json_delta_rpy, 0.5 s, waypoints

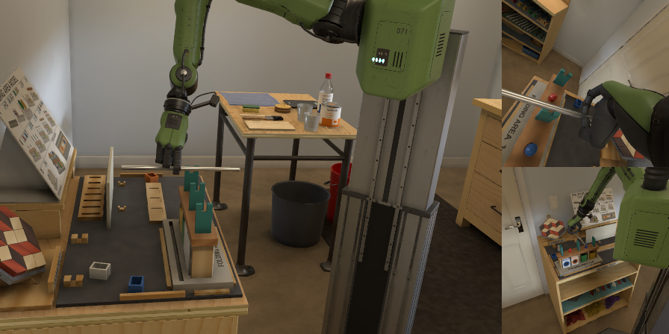R 447 -376 235, -2 -13 -99, 88 47 -8, 0, tips 18 37 106, 24 54 107, 6 45 63, -10 38 62. Base. Camera 1404 378 701, -82 -46 -34, -52 85 8

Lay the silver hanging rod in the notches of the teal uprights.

{"arm": {"position": {"x": -5.2, "y": 16.4, "z": 6.2}, "rotation": {"roll": -1.6, "pitch": 2.1, "yaw": 21.1}, "thumb": {"thumb_x": 2.6, "thumb_y": 11.0, "thumb_z": -6.2}, "index": {"index_x": -2.7, "index_y": -8.7, "index_z": -5.4}, "middle": {"middle_x": 0.0, "middle_y": -0.9, "middle_z": -0.1}, "ring": {"ring_x": 0.0, "ring_y": 0.0, "ring_z": 0.1}}, "base": {"forward": 0.0, "left": 0.0, "turn_left": 0.1}}
